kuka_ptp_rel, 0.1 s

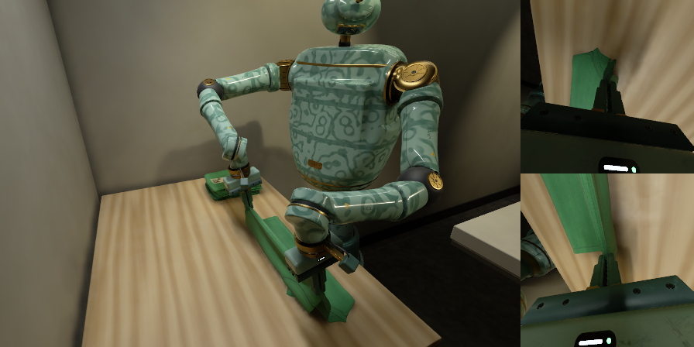R joints 87 23 -114 97 -109 75 -22, 387 -79 90, -19 7 -98, 94 -28 -20, 3. L joints 48 27 -38 71 97 -138 -32, 498 291 90, -19 5 -98, 94 -28 -20, 4. Torso joints 394. Base. Camera 898 546 560, -61 -68 -40, -74 67 0

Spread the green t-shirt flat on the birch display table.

R: PTP_REL {A1 -1.44, A2 -0.59, A3 0.49, A4 -4.15, A5 2.99, A6 0.74, A7 -4.86}
R: GRIP(0.0)
L: PTP_REL {A1 0.24, A2 -1.05, A3 0.13, A4 -2.12, A5 -2.29, A6 1.83, A7 -2.17}
L: GRIP(0.0)
